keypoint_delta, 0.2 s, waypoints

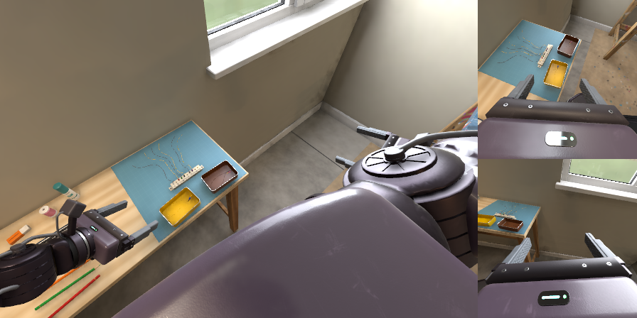R 323 464 358, -67 32 67, 64 -21 74, 110. L -251 494 162, 37 67 65, 87 0 -50, 93. Base. Camera 690, 0 83 56, 100 0 0

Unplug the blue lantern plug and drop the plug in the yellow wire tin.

R500500500500500500500500500 L495495493515498492488497510 B500500500
